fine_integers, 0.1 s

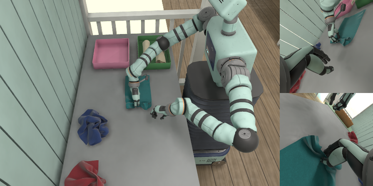R 501 114 12, 0 1 -100, 0 100 1, 2, tips 13 30 103, 18 45 104, 4 46 104. L 389 272 103, 8 -4 -100, -90 42 -9, 18, tips 13 -24 104, 18 -54 105, 4 -55 105. Base. Camera 483 920 1067, 0 -65 -76, -100 2 -2
50128,11434,1248,2,-31370,-206,241,1321,3004,10342,1798,4453,10446,380,4557,10439,38867,27178,10288,-16612,26060,-1160,1788,1279,-2418,10439,1796,-5444,10545,352,-5489,10512,0,0,0

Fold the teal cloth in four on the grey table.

50141,11362,1084,1,-31364,-186,349,1301,2859,10363,1698,4441,10469,380,4546,10545,38907,27184,10270,-16613,26062,-1158,1800,1277,-2429,10438,1796,-5431,10544,352,-5518,10511,6,-15,-1
